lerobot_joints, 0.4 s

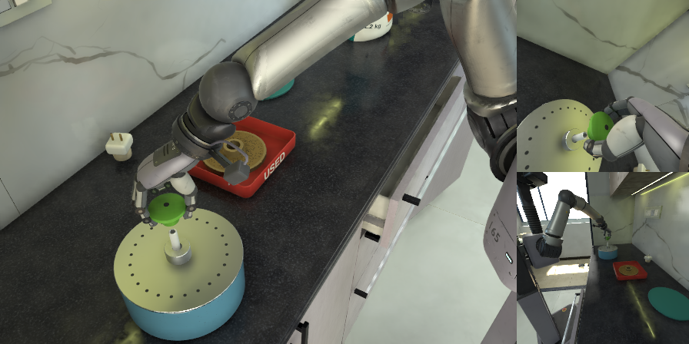R joints 154 1 13 95 -21 -24 22, 575 -68 1010, 1 2 -100, 100 7 1, 31, tips 13 15 104, 20 61 105, 5 56 105, -8 36 47. Torso joints 690. Base. Camera 467 378 1492, -3 -73 -68, -100 7 -3
{"j1.pos": 154.5, "j2.pos": 0.7, "j3.pos": 12.9, "j4.pos": 94.6, "j5.pos": -20.9, "j6.pos": -24.0, "j7.pos": 22.2, "grip.pos": 38, "thumb_x.pos": 12.8, "thumb_y.pos": 14.9, "thumb_z.pos": 104.2, "index_x.pos": 19.8, "index_y.pos": 60.7, "index_z.pos": 105.0, "middle_x.pos": 5.4, "middle_y.pos": 56.0, "middle_z.pos": 104.7, "ring_x.pos": -8.4, "ring_y.pos": 35.7, "ring_z.pos": 46.8, "t1.pos": 690.2, "forward.pos": 0.0, "left.pos": 0.0, "turn_left.pos": 0.0}

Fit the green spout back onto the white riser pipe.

{"j1.pos": 153.3, "j2.pos": 0.2, "j3.pos": 12.1, "j4.pos": 96.0, "j5.pos": -21.0, "j6.pos": -20.7, "j7.pos": 22.7, "grip.pos": 19, "thumb_x.pos": 13.7, "thumb_y.pos": 29.0, "thumb_z.pos": 102.3, "index_x.pos": 18.9, "index_y.pos": 53.1, "index_z.pos": 103.8, "middle_x.pos": 5.2, "middle_y.pos": 50.5, "middle_z.pos": 102.8, "ring_x.pos": -8.4, "ring_y.pos": 35.3, "ring_z.pos": 47.2, "t1.pos": 690.2, "forward.pos": 0.0, "left.pos": 0.1, "turn_left.pos": 0.0}
